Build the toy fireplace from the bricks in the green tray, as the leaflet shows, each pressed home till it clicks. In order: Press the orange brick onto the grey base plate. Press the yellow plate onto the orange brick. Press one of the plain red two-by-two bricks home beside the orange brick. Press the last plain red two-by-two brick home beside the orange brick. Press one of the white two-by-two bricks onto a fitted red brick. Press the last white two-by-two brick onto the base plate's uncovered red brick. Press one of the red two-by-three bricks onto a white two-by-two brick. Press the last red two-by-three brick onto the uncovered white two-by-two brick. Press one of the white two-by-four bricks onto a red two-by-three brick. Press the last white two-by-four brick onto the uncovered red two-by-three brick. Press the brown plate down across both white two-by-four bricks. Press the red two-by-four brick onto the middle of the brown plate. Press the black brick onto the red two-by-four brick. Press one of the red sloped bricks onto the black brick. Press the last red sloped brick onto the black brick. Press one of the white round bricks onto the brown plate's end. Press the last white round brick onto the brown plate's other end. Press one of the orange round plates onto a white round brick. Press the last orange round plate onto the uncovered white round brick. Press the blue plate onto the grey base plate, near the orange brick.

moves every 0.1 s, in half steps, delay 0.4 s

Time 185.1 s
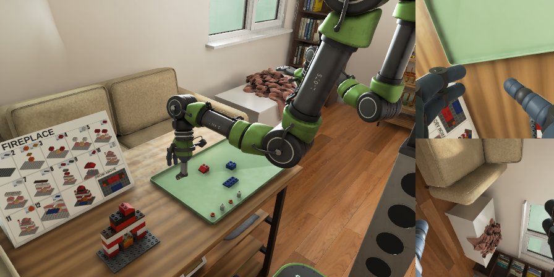C530 R594621594456550574466414538126t500425646i512574647m488574647e644597481 L478656466480594527532533411043t500530645i512471646m488471647e552596412

L534518558480612503500
L534520558484612502500
L534518556486612502500
L534518556488614502500
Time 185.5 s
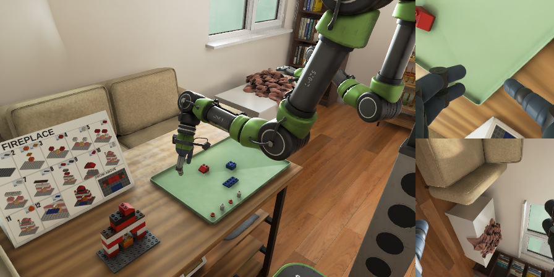C530 R594621594456550574466414538126t500425646i512574647m488574647e644597481 L484659476496598520470518406043t500530645i512471646m488471647e551594418

L534518558490612503500
L534520558490610503500
L536520558495606505500
L536520556497604505500
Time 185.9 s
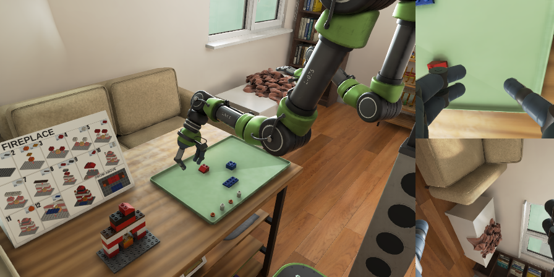C530 R594621594456550574466414538126t500425646i512574647m488574647e644597481 L490663486505599509418509444043t500530645i512471646m488471647e552594421

L536522556501598506500
L534526554503590506500
L531532548507582505500
L525536539509572505500
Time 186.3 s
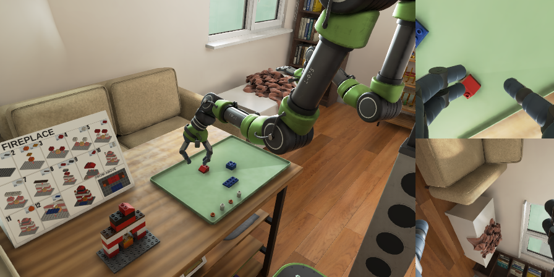C530 R594621594456550574467414538126t500425646i512574647m488574647e644597481 L496666496506600499400506506043t500530645i512471646m488471647e554594423

L517528524508548503500
L510514511
L504504501
hold
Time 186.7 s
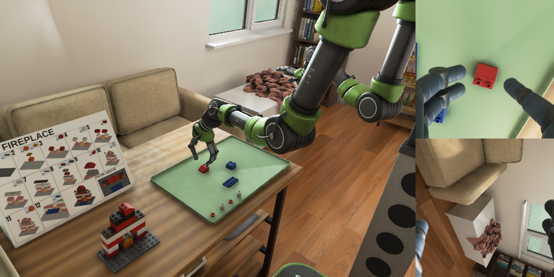C530 R594621594456550574467414538126t500425646i512574647m488574647e644597481 L501671505501600497417503556043t500530645i512471646m488471647e555594423

hold
L502500498500500500500
hold
L502514498
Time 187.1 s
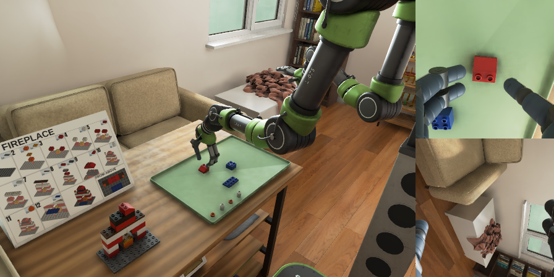C530 R594621594456550574467414538126t500425646i512574647m488574647e644597481 L503674508500600499427500568043t500530645i512471646m488471647e555594423

L500538498
L500550498t500492500i500507500m500509499
L500544498t500498499i500501500m500503499
L500526498t500489497i500508499m500509498
Lt500496500i500504500m500504500
